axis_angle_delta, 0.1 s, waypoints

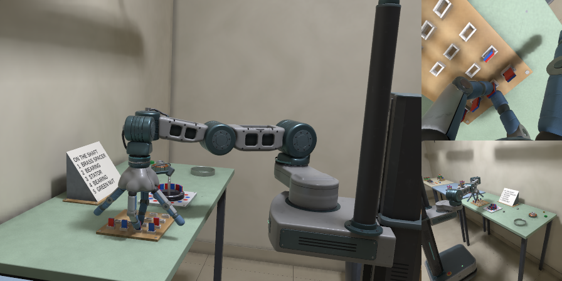R 531 169 39, 0 0 -100, -3 100 0, 2, tips 0 -10 157, 122 0 140, 0 10 157, -122 0 140. Base. Camera 106 1176 456, 22 -96 -16, -97 -23 5

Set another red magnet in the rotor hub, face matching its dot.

position: 0.1 -0.3 2.0; rotation: 0.24 -0.31 -0.92 0.2; gripper: 0.0; thumb: 0.0 0.6 -0.2; index: -1.2 0.0 0.9; middle: 0.0 -0.8 -0.4; ring: 1.2 0.0 0.9
base: 0.1 0.0 0.0
